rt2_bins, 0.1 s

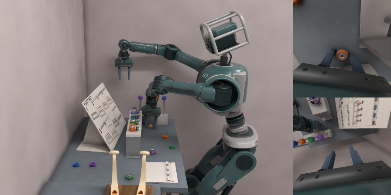R 607 -243 1048, -2 0 -100, 99 14 -1, 45. L 421 -147 776, 1 -1 -100, 98 -20 1, 50. Base. Camera 189 1678 1525, 14 -95 -29, -99 -15 2

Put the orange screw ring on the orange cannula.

0 128 128 128 128 128 128 151 128 128 128 127 129 128 200 128 128 128
